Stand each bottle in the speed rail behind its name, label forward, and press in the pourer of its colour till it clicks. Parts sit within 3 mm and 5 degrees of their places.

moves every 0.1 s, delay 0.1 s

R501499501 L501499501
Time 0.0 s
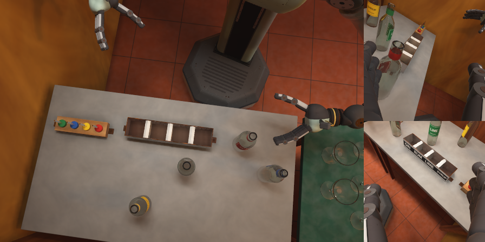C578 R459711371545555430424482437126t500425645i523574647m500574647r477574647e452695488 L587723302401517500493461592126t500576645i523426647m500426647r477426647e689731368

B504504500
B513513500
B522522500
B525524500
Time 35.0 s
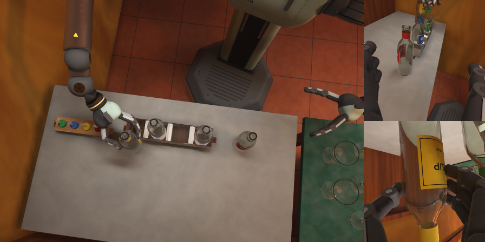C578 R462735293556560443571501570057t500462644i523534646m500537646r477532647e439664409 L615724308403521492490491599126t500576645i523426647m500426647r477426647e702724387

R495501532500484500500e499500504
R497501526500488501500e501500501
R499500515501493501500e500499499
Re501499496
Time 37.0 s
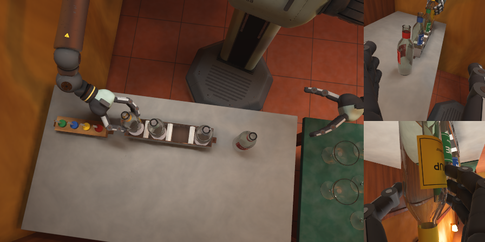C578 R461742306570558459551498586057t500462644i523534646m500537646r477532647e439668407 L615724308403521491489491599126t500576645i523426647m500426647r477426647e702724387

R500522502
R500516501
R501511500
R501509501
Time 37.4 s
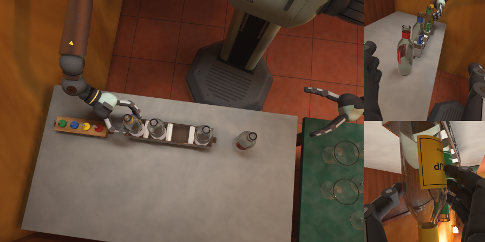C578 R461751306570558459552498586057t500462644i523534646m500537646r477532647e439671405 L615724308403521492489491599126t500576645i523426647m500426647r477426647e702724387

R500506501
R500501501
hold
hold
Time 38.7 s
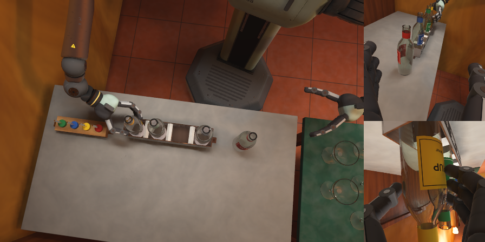C578 R461754306570559459552498586063t500459644i523537646m500540646r477535647e440673404 L615724308403521492489491599126t500576645i523426647m500426647r477426647e702724387

R500499501t500493501m500505500r500509500
Rt500497500
hold
R496495504t500501500
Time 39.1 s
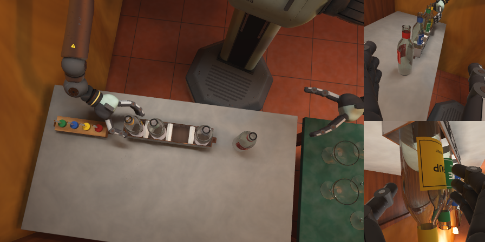C578 R461754306570559459552498586079t500450645i523546647m500547646r477547647e440673404 L615724308403521492489491599126t500576645i523426647m500426647r477426647e702724387

R487489509
R481480513500499500500
R478470515501498501500
R492466507501496503500t500497500i500503500m500503500r500503500
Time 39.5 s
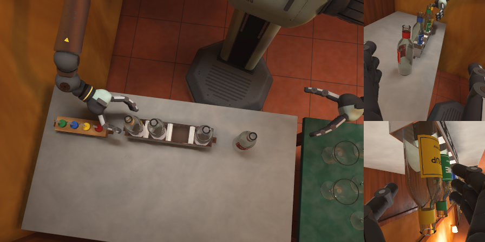C578 R455748310570559460551498586078t500451645i523547646m500547646r477547647e439670406 L615724308403521492489491599126t500576645i523426647m500426647r477426647e702724387

R517467493502492504500
R537471485503490505500
R545473482502489506500
R546478486502489507500
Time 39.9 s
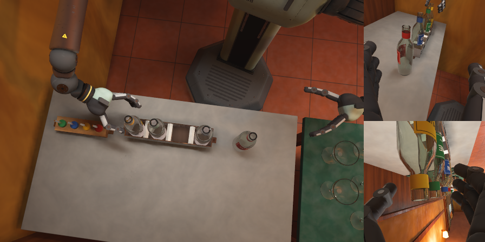C578 R463735307570564470541499591083t500449645i523549647m500549647r477550647e441660403 L615724308403521491489491599126t500576645i523426647m500426647r477426647e702724387

R547480489502489507500
R550482491502488507500
R549486493502488508500
R552488495502488509500
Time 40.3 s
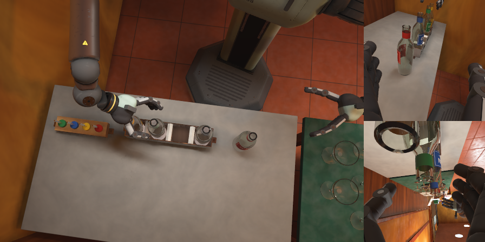C578 R487726302566574486522500598083t500449645i523549647m500550646r477550647e448649390 L615724308403521492489491599126t500576645i523426647m500426647r477426647e702724387

R552491498501488509500
R553493499500487509500
R552496501501488509500
R553498501500488510500
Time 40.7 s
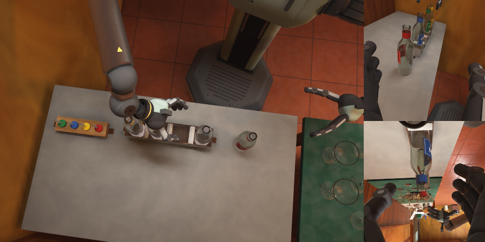C578 R507724301558582497505500600083t500449645i523549647m500550646r477550647e455643382 L615724308403521492489491599126t500576645i523426647m500426647r477426647e702724387

R553501499499487511500
R552504496499487511500
R550507493498487511500
R546511489497488512500e551489466
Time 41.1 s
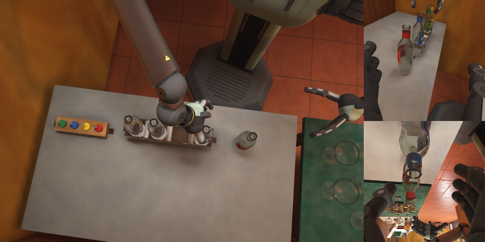C578 R529726300543590506486500599083t500449645i523549647m500550646r477550647e469636369 L616724308403521492489491599126t500576645i523426647m500426647r477426647e702724387

R544514486497488513500e558491466
R540517483496489513500e560498469
R537521480495489513500
R531522479495491512500
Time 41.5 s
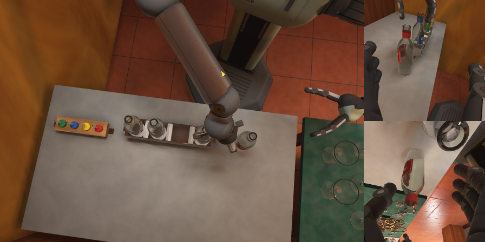C578 R548733292523597508468500595083t500449645i523549647m500550646r477550647e493633354 L616724308403521492489491599126t500576645i523426647m500426647r477426647e702724387

R522519482496493510500
R514514488497495506500
R505505495
hold
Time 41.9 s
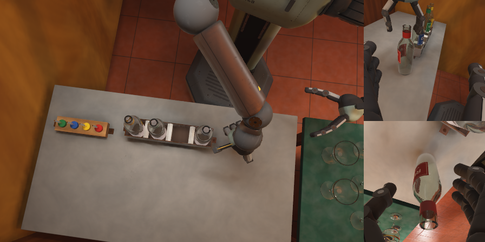C578 R557741285510599505458500591083t500449645i523549647m500550646r477550647e514637346 L616724308403521492490491599126t500576645i523426647m500426647r477426647e702725387

R498499502499500500500
hold
hold
R508509506
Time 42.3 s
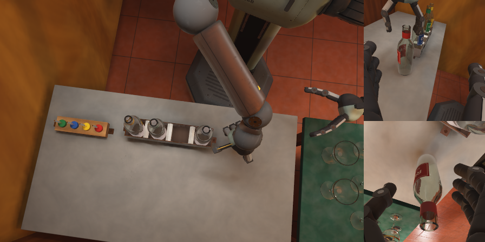C578 R556741285510599504458500591083t500449645i523549647m500550646r477550647e514637346 L615724308403521491489491599126t500576645i523426647m500426647r477426647e702725387

R515518511t500503500i500498500m500498500r500499500
R516520512t500505500i500496500m500495500r500495500
R515517510e502516493
R515515509t500502500i500499500m500499500r500499500e501519492
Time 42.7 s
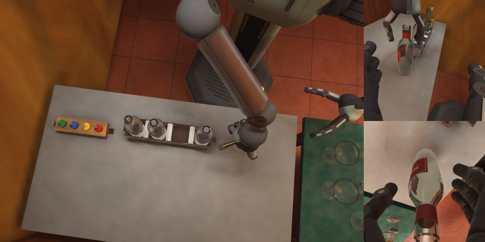C578 R562748289510599504458500591078t500451645i523547646m500547646r477548647e516640345 L616724308403521492489491599126t500576645i523426647m500426647r477426647e702725387

R513512508t500512500i500494500m500495500r500496500e504515494
R508506505t500500501i500499500m500499500r500499500
R502501503t500504500i500496500m500496500r500496500
Rt500496500i500501500m500501500r500500499
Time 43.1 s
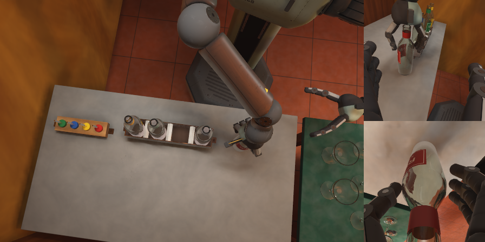C578 R567752291510599504458500591070t500456645i523544647m500544646r477545647e516646342 L616724308403521492489491599126t500576645i523426647m500426647r477426647e702725387

Rt500501500i500498500m500498500r500499500
Rt500504500i500495500m500495500r500496500
Rr500495500
R500499501i500495500m500495500r500495500
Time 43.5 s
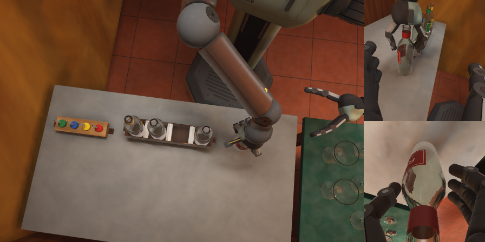C578 R567752291510599504458501591066t500457645i523541647m500541646r477543647e516646342 L616724308403521492489491599126t500576645i523426647m500426647r477426647e702725387

Rt500505500i500495500m500495500r500495500
Rt500505500i500495500m500495500r500495500
Rt500500499i500495500m500499500r500495500
Rt500499500i500495500m500501500r500495500
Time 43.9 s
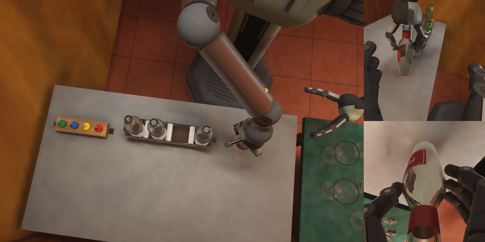C578 R567752291510599504458501591060t500460645i523536647m500538647r477537647e516646342 L616724308403521492489491599126t500576645i523426647m500426647r477426647e702725387

Ri500495500r500495500
Ri500495500r500495500
Ri500499500r500495500
Ri500501500r500495500
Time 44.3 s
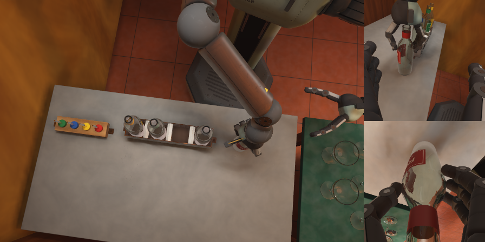C578 R567752291510599504458500591063t500458645i523532647m500539647r477531647e516646342 L616724308403521492489491599126t500576645i523426647m500426647r477426647e702725387

Ri500501500r500495500
Rr500495500
Rt500505500i500497500m500497500r500498500
Rt500518497i500491498m500491499r500492498
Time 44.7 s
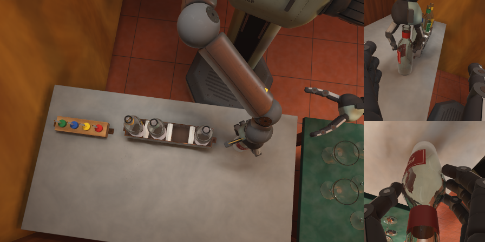C578 R567752291510599504458500591063t500458645i523533647m500539647r477528647e516646342 L616724308403521492489491599126t500576645i523426647m500426647r477426647e702725387

Rt500529493i500485497m500485498r500487496
Rt500532491i500483496m500484497r500484495
R499497502500501500500t500532490i500482496m500482497r500482495
R499485503i500481496m500481497
R498473504500502500500
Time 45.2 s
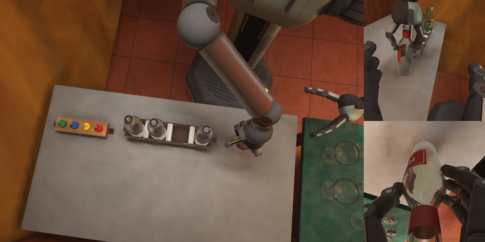C578 R567752291510599504459500591057t500462645i523531646m500537646r477527646e516646342 L616724308403521492489491599126t500576645i523426647m500426647r477426647e702725387

R493470508500508500500
R488474514500514500500
R485481516500517499500
R485486517500519499500
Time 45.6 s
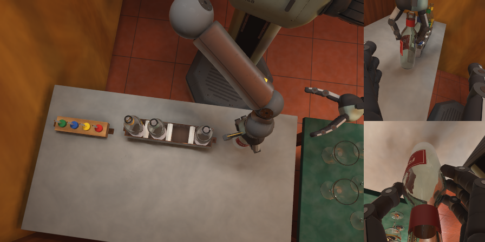C578 R564740295510599502473500596057t500462645i523531647m500537647r477526646e507638347 L616724308403521492490491599126t500576645i523426647m500426647r477426647e702725387

R485490517500519499500
R485490517500518499500
R485490517500518500500
R486490517501519500500
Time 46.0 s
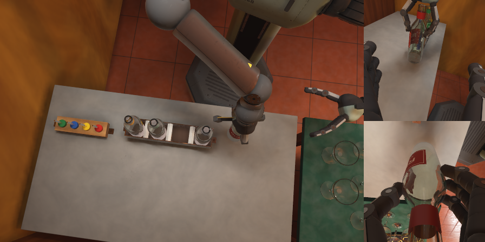C578 R558737301512599499498501600057t500462645i523531647m500537647r477526646e498637350 L616724308403521492489491599126t500576645i523426647m500426647r477426647e702725387

R486490517501519499500
R486490516500518499500
R485490517500518500500e482495512
R485491516500518500500e484495512
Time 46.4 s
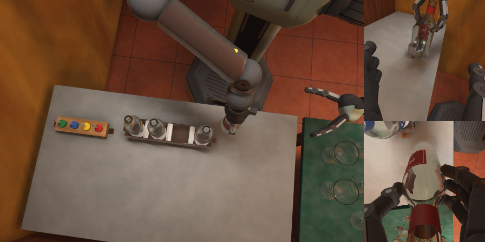C578 R552733307511599496527500596057t500462645i523531647m500537647r477526646e488636355 L616724308403521492489491599126t500576645i523426647m500426647r477426647e702725387

R486491515500518500500e484497511
R486491514500518499500e485498511
R486491514500518499500
R486492513500518500500
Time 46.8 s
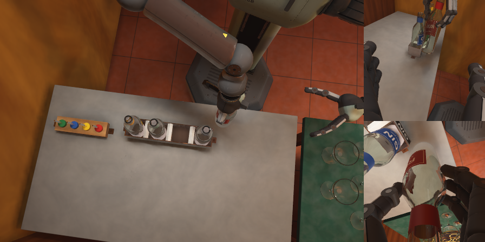C578 R545730314510599493553501585057t500462645i523531647m500537647r477526646e480635360 L616724308403521492490491599126t500576645i523426647m500426647r477426647e702724387

R485492512500519500500
R486493512500518499500
R486494511500518499500
R487494510500518500500
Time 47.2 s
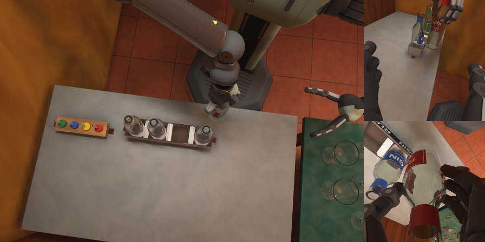C578 R539727318508599490574500567057t500462645i523531647m500537647r477526646e473634366 L616724308403521492489491599126t500576645i523426647m500426647r477426647e702724387

R487494509500518500500
R487495508500518500500e493497509
R487496507500519500500e494497508
R487496507500519500500e494499507
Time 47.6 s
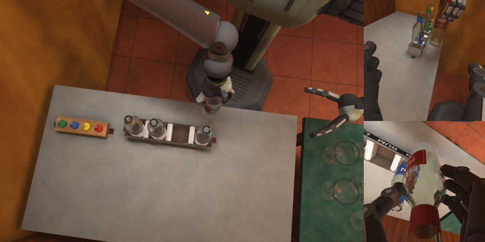C578 R533725322506599488590500544057t500462645i523531647m500537647r477526646e469634370 L616724308403521492489491599126t500576645i523426647m500426647r477426647e702725387

R487496505500518500500e494500506
R488498503500518499500e496499505
R488499502500518499500e500491507
R488499501500518500500e502489506
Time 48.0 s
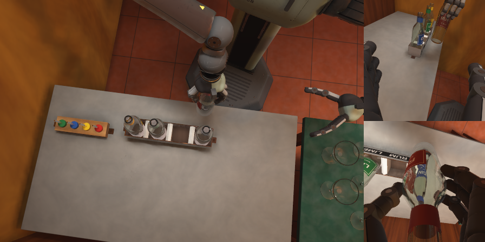C578 R528725323502599487599500516057t500462645i523531647m500537647r477526646e467634372 L616724308403521492490491599126t500576645i523426647m500426647r477426647e702724387

R488499499500519500500e501495503
R488500498500518500500e500501500
R488500496500518500500e500502499
R489500495500519500500e501501498
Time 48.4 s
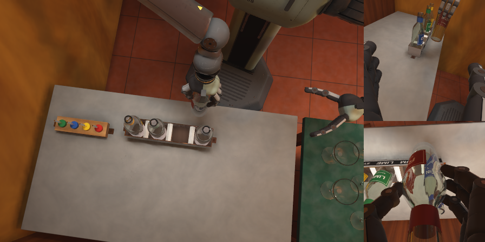C578 R523725322498599487599500488057t500462645i523531647m500537647r477526646e467631374 L616724308403521492489491599126t500576645i523426647m500426647r477426647e702724387

R489501493500519499500e505494499
R489502492500518499500e507493498
R490501491500518500500e505498496
R490502491500518500500e504503494
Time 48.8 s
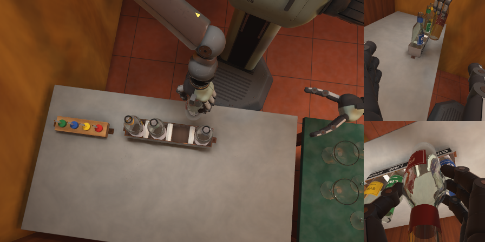C578 R518726319495599488592500461057t500462645i523531647m500537647r477526646e468630374 L616724308403521492490491599126t500576645i523426647m500426647r477426647e702724387

R490503490500518500500e503505493
R490503488500518499500e504506492
R490503487500519499500e504506491
R490503487500518500500e505506490
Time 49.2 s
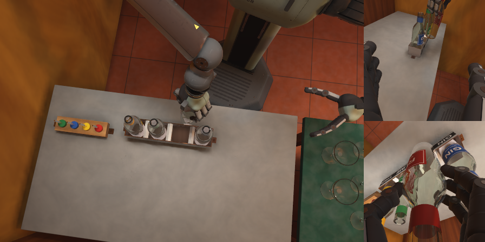C578 R514728313493599490577500436057t500462645i523531647m500537647r477526646e470632371 L616724308403521491489491599126t500576645i523426647m500426647r477426647e702725387

R490503486500518500500e506506490
R491504485500518499500e509502491
R491504484500518499500e512498491
R491503485500517499500e511501490
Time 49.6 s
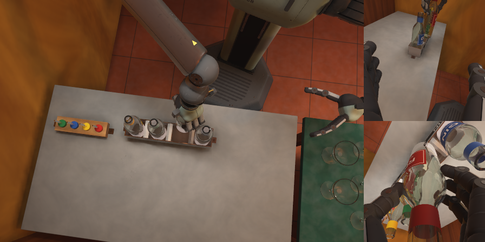C578 R509731306491599494556500417057t500462645i523531647m500537647r477526646e473634366 L616724308403521491489491599126t500576645i523426647m500426647r477426647e702724387

R493503487500514499500e507505491
R494502491500511500500e505506492
R496499496499506500500e503503496
Re501501499
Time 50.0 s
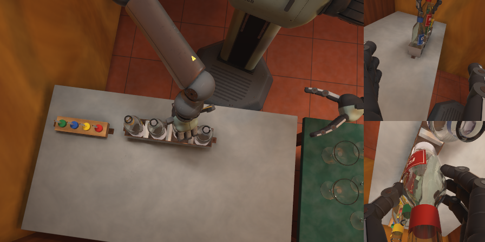C578 R506733300491599496536500407057t500462645i523531647m500537647r477526646e476635363 L616724308403521492489491599126t500576645i523426647m500426647r477426647e702724387

R500498502
hold
R500499501
R499504501501500500500
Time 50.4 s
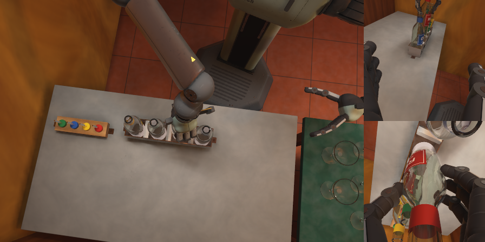C578 R506733300491599496535499406057t500462645i523531647m500537647r477526646e476636363 L616724308403521492489491599126t500576645i523426647m500426647r477426647e702725387

R498509501502499499500
R498514501
R499518501
R499523501
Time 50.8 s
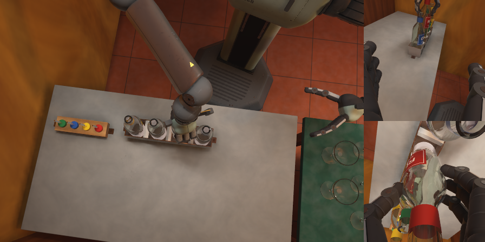C578 R506737299491600498536501407057t500462645i523531647m500537647r477526646e476638361 L616724308403521492489491599126t500576645i523426647m500426647r477426647e702725387

R499524501e501512493
R500520502
R500514501
R500511502
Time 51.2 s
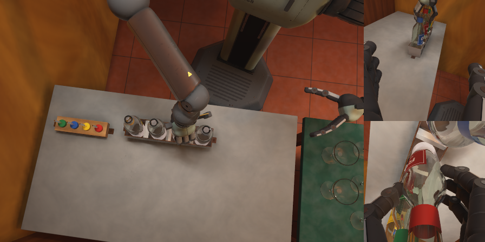C578 R505747299491600498536501407057t500462645i523531647m500537647r477526646e476644359 L616724308403521492489491599126t500576645i523426647m500426647r477426647e702724387

R500507502
R500503502
hold
hold
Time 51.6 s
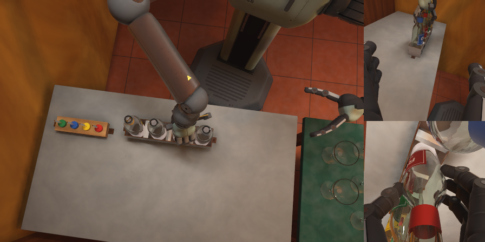C578 R506751299491600497536501407057t500462645i523531647m500537647r477526646e476646358 L616724308403521492489491599126t500576645i523426647m500426647r477426647e702724387

R499501501t500516497i500490498m500490498r500491498
Rt500499500i500499500m500499500r500499500
Ri500501500m500501500r500501500
Rm500501500
Rt500501500i500501500m500501500r500501500
Rt500499500i500501500m500501500r500501500
Rt500496500i500505500m500505500r500506500
Rt500491500i500513500m500509500r500514500
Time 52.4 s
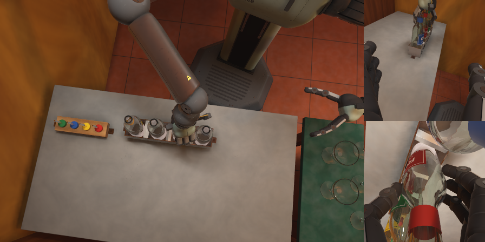C578 R506752299492600497536501407062t500459645i523533647m500539647r477528647e476646358 L616724308403521492489491599126t500576645i523426647m500426647r477426647e702724387

Rt500489500i500516499m500511500r500520500
Rt500493500i500511499m500507500r500515500
Rt500497500i500505500m500502500r500508500
Rt500501500m500499500
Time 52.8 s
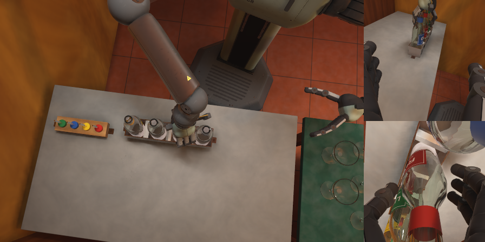C578 R505752299492600498536501407080t500451645i523547646m500548647r477545647e476646358 L616724308403521492489491599126t500576645i523426647m500426647r477426647e702724387

R500493501
R500484502i500499500
R500473502
R499463502
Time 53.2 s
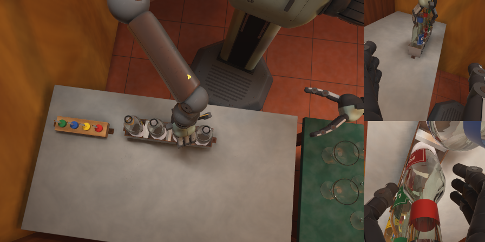C578 R506749299492600498536501407079t500451645i523548647m500548647r477547647e475645358 L616724308403521492489491599126t500576645i523426647m500426647r477426647e702724387

R498456502e505474510
R496454502500499501500
R491455503500496502500
R483459504499493503500e505471517
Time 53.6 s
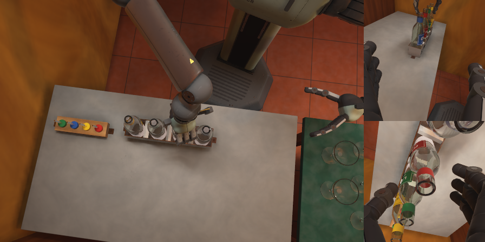C578 R505731300491600497536501407079t500451645i523547647m500548647r477547647e477634363 L616724308403521492489491599126t500576645i523426647m500426647r477426647e702724387

R477460505498491504500e507467521
R475461506498491505500e504473521
R479467506499492504500e502482516
R483474504499493503500
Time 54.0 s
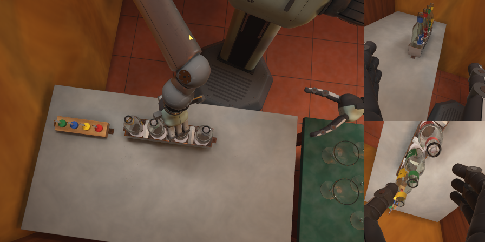C578 R496713301486599493547501412079t500451645i523547647m500548647r477547647e478622372 L616724308403521492490491599126t500576645i523426647m500426647r477426647e702725387

R489483502499496502500
R495493502
R498498502500500501500
hold
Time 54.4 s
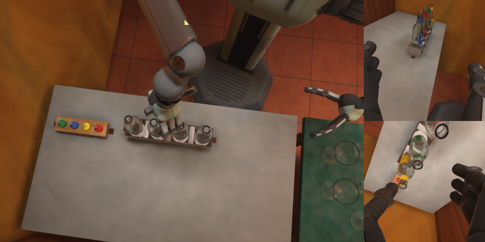C578 R491705302483598491553501415079t500451645i523547647m500548647r477547647e478618377 L616724308403521492489491599126t500576645i523426647m500426647r477426647e702725387

hold
hold
hold
R499500502
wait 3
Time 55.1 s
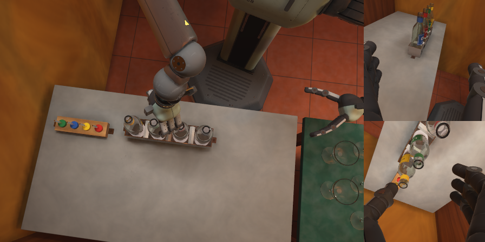C578 R491705302483598491553502415079t500451645i523547647m500548647r477547647e478618377 L616724308403521492489491599126t500576645i523426647m500426647r477426647e702725387

Rt500499501i500503500m500501500r500503500
Rt500492502i500517500m500507501r500518500
Rt500483502i500534496m500517501r500534496
Rt500479501i500542490m500523500r500541490
Rt500482500i500536486m500520499r500533487
Rt500488499i500522487r500521488
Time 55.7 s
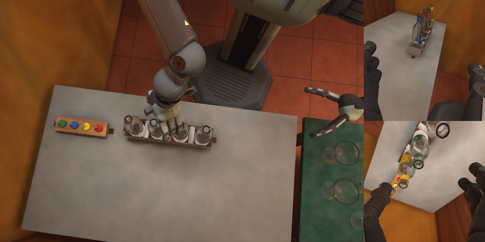C578 R491705302483598491553502415106t500438647i523577645m500562648r477577645e478618377 L616724308403521492489491599126t500576645i523426647m500426647r477426647e702725387

Rt500492498i500513490r500512492
Ri500508493r500508494
Rr500505496
R499499501500499500500r500504497
